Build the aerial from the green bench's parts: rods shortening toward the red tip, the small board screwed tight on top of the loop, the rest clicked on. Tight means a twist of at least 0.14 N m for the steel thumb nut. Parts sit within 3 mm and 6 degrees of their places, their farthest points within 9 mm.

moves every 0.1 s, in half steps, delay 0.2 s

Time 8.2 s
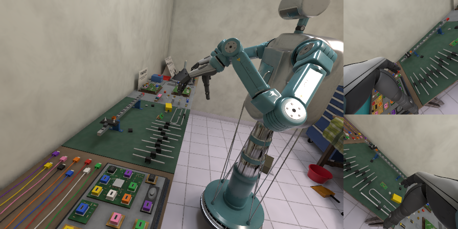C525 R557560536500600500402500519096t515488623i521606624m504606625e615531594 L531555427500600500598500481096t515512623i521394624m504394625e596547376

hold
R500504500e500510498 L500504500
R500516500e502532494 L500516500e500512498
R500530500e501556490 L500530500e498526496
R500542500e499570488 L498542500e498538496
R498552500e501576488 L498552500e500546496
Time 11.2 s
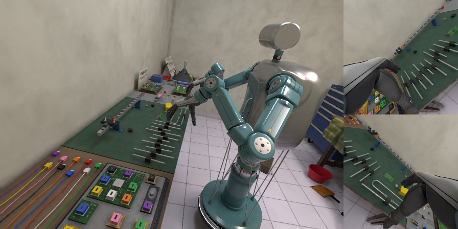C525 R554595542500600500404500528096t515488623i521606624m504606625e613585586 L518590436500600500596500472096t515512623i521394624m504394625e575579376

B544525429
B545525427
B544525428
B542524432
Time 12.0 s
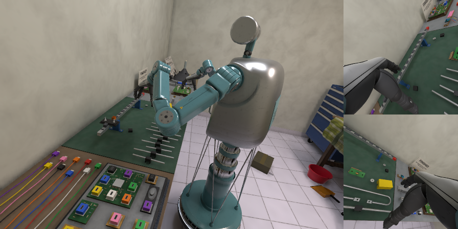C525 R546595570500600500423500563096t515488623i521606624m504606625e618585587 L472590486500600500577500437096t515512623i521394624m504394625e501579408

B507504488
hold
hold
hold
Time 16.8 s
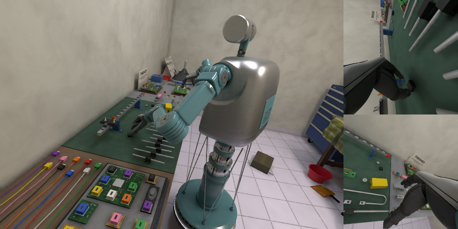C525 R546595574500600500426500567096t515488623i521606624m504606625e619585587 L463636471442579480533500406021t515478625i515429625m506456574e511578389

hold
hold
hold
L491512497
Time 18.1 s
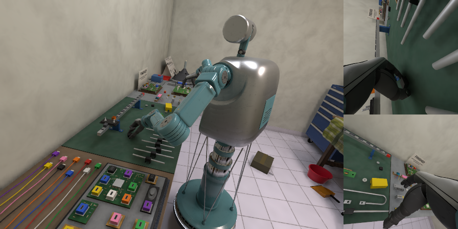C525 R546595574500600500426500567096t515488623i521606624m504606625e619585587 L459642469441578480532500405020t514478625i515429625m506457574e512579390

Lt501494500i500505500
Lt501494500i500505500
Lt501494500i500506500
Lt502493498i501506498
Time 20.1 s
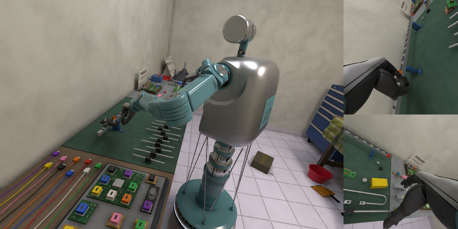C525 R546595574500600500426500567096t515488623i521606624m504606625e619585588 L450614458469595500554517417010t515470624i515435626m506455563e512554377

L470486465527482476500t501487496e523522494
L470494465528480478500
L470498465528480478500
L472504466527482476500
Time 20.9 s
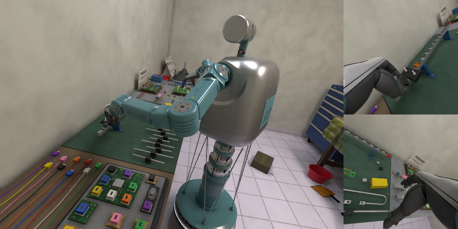C525 R546595574500600500426500567096t515488623i521606624m504606625e619585587 L439611445497594534579522444010t515470624i515436625m506455563e518560376

L473508465527482476500
L473510465527482476500
L473510465527482476500
L472510466527482476500
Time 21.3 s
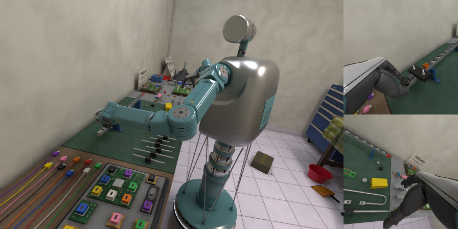C525 R546595574500600500426500567096t515488623i521606624m504606625e619585587 L434612439507586550588518457010t515470624i515436625m506455563e517564378

L473510465527482476500
L473514465527482476500
L474520467526482477500
L479538473521486481500
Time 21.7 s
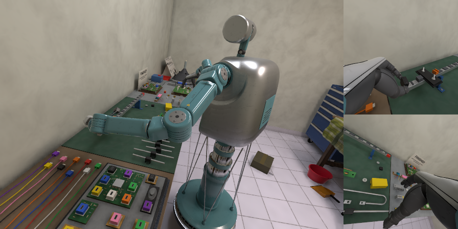C525 R546595574500600500426500567096t515488623i521606624m504606625e619585587 L428614432513573567595509471010t515470624i515436625m506455563e514569382

L487556485514492488500
L495552503t501485496i502514496
L503534518t501482495i503517495
L503514515t501483495i503516495
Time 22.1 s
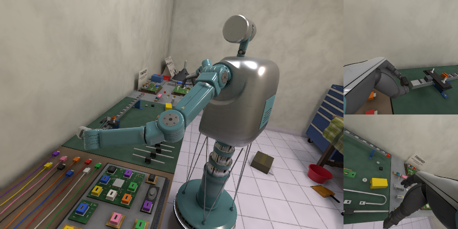C525 R546595574500600500426500567096t515488623i521606624m504606625e619585587 L425622428515561578598501480010t515470624i515436625m506455563e510575389

L502504506t501487496i502513496
hold
hold
hold
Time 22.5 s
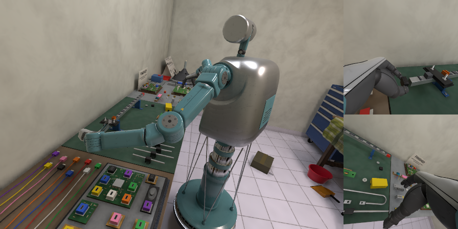C525 R546595574500600500426500567096t515488623i521606624m504606625e619585587 L425625431515561577598502480010t514470624i516435625m506455563e509578391

L501500504498496497500t502485495i502515495e503490491
L500500510497492495500t503480494i503520493e506488484
L502502513497492495500t503479493
L504502517498494497500i503520493
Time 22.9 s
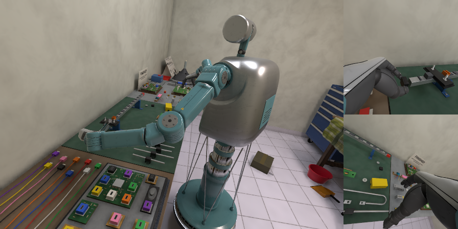C525 R546595574500600500426500567096t515488623i521606624m504606625e619585587 L425625432514562577598500482010t514470624i516436625m506455563e510576389

L503500522
L505502528
L505506531
L506508530t504477492i504522492
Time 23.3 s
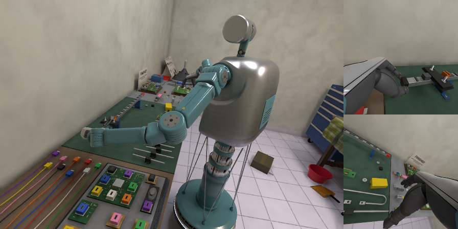C525 R546595574500600500426500567096t515488623i521606624m504606625e619585587 L426625436513563577599498485009t514470624i515436625m506455563e512576388

L507508527t506472489i505526489
Lt506468487i505530487
L504506512t507464484i506533484
L501504504t508460481i507536481
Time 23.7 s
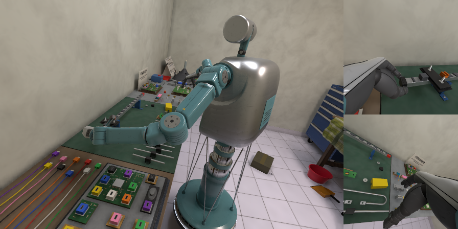C525 R546595573500600500426500567096t515488623i521606624m504606625e619585587 L426625438512563577599498486009t512470624i515437625m506455562e512576387

L500502500t509457477i508540477
L499500496
hold
hold
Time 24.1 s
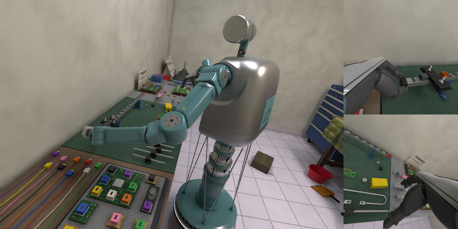C525 R546595574500600500426500567096t515488623i521606624m504606625e619585588 L426625437513563577599498485008t513469624i516437625m506455562e512576388

hold
Lt506463482i506535482
L499498498t505469487i505529487m500499499
L498498497t504476492i503522492
L498500494t503484495i502515495
Lt503487497i502511497
Lt502489498i501509498
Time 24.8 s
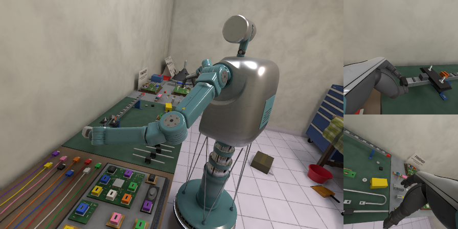C525 R546595574500600500426500567096t515488623i521606624m504606625e619585587 L426625437513563577599498485010t513470624i515436625m506454562e512576388

Lt501491498i501507498m500501501
L499500496499498498500t501492498i501507498
Lt501493498i501506498m500501502
hold
L499500496500500500500t500494499i500505499m500500502
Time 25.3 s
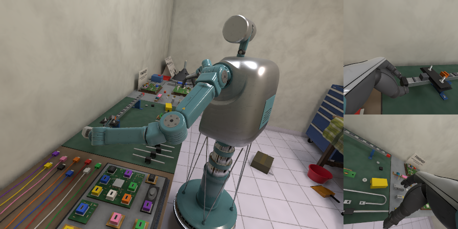C525 R546595574500600500426500567096t515488623i521606624m504606625e619585588 L426625437513563577599498485011t513471625i516435625m506455562e512576388

Lm500500502
Li500505499m500500502
Lt500497499i500503499m500500501
Lt500500499i501500500m500500499
Lt500501500i500499500
Lt500501500i500498500
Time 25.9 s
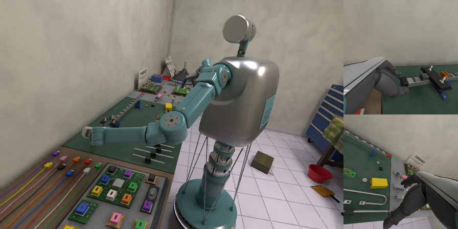C525 R546595574500600500426500567096t515488623i521606624m504606625e619585587 L426625436513563577599497485012t513472625i516434625m506456565e512576388

Lt500502500i500498500
Lt500503500i500497500
Lt501505500i500497500m500501504
Lm500500506
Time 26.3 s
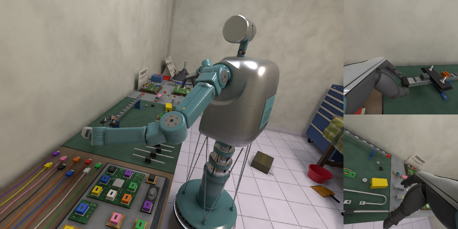C525 R546595574500600500426500567096t515488623i521606624m504606625e619585587 L426625436513563577599497486015t513473625i516432625m506456564e512576388

Lt501502500m500501507
Li499499500m500500506
Lt501500500
hold
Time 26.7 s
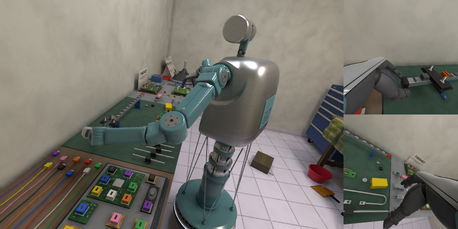C525 R546595574500600500426500567096t515488623i521606624m504606625e619585587 L426625436513563577599497485019t514477625i516429625m506457572e512576388

hold
Lt500501500i500498500
Lt500508501i500490501m500500501
Lt500520501i500478501
Lt500529499i500471498
Lt501526497i501477497
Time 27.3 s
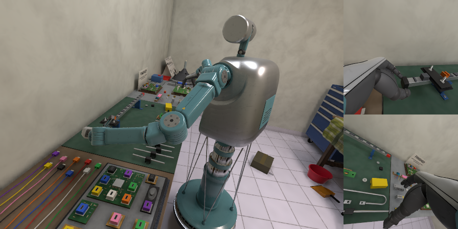C525 R546595574500600500426500567096t515488623i521606624m504606625e619585587 L426625436513563577599497485028t515482625i515422626m506456574e512576388

hold
hold
hold
hold
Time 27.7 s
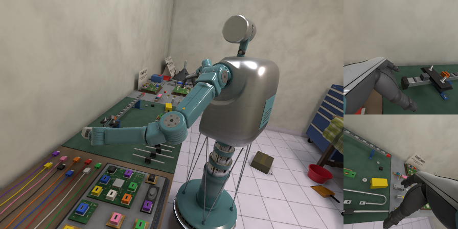C525 R546595574500600500426500567096t515488623i521606624m504606625e619585587 L426625436513563577599497485070t515510623i516394624m506456574e512576388

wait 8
R514492512e519484516 L501480502t499490501i499504501
R532482529e543464534 L506458508498500501500t499485501i499509501
R554472550e575440548 L523446530494500502500t500484497i500511501
R568464562e596438543 L541448552490500502500t500487490i500513496
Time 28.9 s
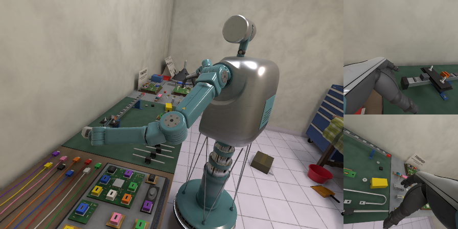C525 R548594575500600500426500567096t515488623i521606624m504606625e623582591 L426623436513563577599497486064t515506624i515397625m506456574e512573385

R576460571e605442529 L556450570485502503500t501487484i500513490
R576458571e608444515 L564456582484502501500t501491487i501513483
R571462567 L564466582487502502500t501489492i501511487e489424484
R565464562 L562474579488504501500t501489497i501510493e491458494
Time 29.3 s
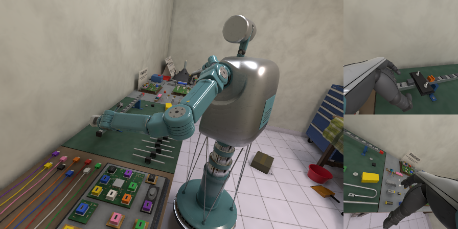C525 R560587587500600500426500567096t515488623i521606624m504606625e638572597 L433613445512569572599498486039t516489615i515414621m506456574e515563378

R567466561 L561478574487502502500t501490499i501510499e502502499
R573462566 L564484582484502501500t501491500i502511500e499530508
R574460568 L562488586485500503500i501505500
R566464559 L559500578485500503500i500504500
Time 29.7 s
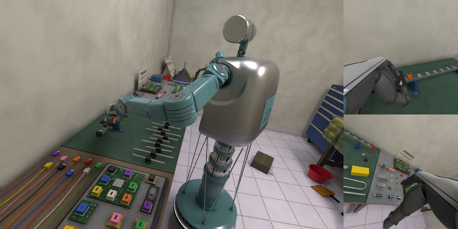C525 R574580600500600500426500567096t515488623i521606624m504606625e659560597 L446608461512576564599498483019t517476607i517428608m506456574e513553376

R554470553e572334450 L554508570485500503500t499503499i500506498m500500499
R539476539 L544510560488500504500t499504499i500502499m499500500
R528482527 L536512548491500501500t500500499i500501500
R519490516 L531512542493500500500t501493498i501506498m500500499e465498530
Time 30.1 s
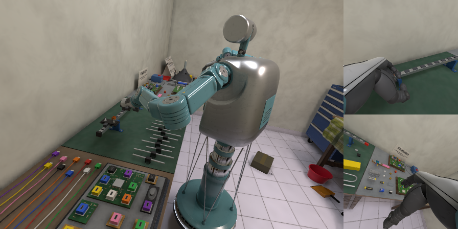C525 R589572613500600500426501567096t515488623i521606624m504606625e680526586 L460608479510584554599499484010t517472607i518437607m506457574e505555383

R516492516 L531512537491500501500t501498500i500499500m501500500e482538530
R511494512 L538516547491502501500t500499501m500500501e496584537
R507496507 L551524567487502502500t500501501m500500501e502624562
L565528586485502503500i500499501
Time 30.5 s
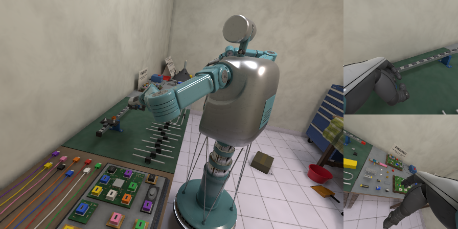C525 R593570617500600500426500567096t515488623i521606624m504606625e682521583 L467610487509587549599499484007t518469606i518439607m506457574e500562389

L570528593483502504500
L571528592482502503500
L570528590482502503500
L570528590482502503500e515562631
